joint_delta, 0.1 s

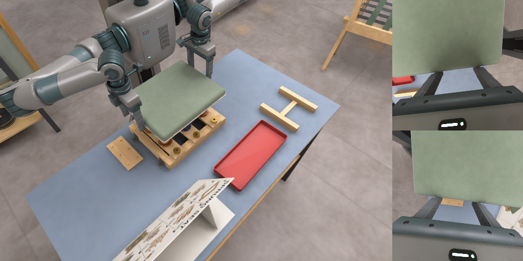R joints 119 68 -91 121 -68 106 -35, 449 -381 1058, 0 1 -100, 100 -1 0, 90. L joints 120 14 -93 109 119 -85 3, 450 -29 1059, -1 0 -100, -100 0 1, 91. Torso joints 610. Base. Camera 1019 -597 1771, -42 40 -82, 71 71 -2

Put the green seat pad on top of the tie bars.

R490494497515495486516500 L496493495506488511510499 B500500500
